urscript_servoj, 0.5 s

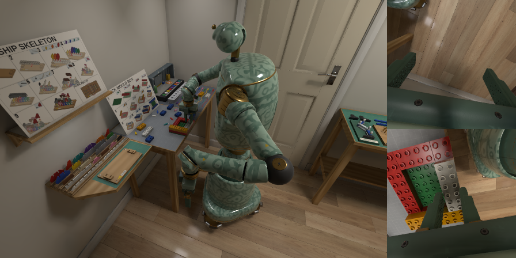R joints 65 26 -80 126 106 -128 59, 332 -67 75, 0 1 -100, -98 17 0, 26. L joints -62 54 56 135 101 -101 44, 215 470 84, 0 0 -100, 0 100 0, 110. Torso joints 280. Base. Camera 121 941 792, 14 -78 -61, -98 -18 0
servoj([1.1354, 0.4560, -1.4005, 2.1972, 1.8504, -2.2271, 1.0342]) # right
rq_move(194) # right
servoj([-1.0782, 0.9451, 0.9697, 2.3496, 1.7543, -1.7713, 0.7764]) # left
rq_move(0) # left
set_torso([0.280])
set_base([0.000, 0.000, 0.0000])

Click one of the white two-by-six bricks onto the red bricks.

servoj([1.1152, 0.4621, -1.4060, 2.1936, 1.8229, -2.2217, 1.0220]) # right
rq_move(240) # right
set_base([0.000, 0.000, 0.0002])
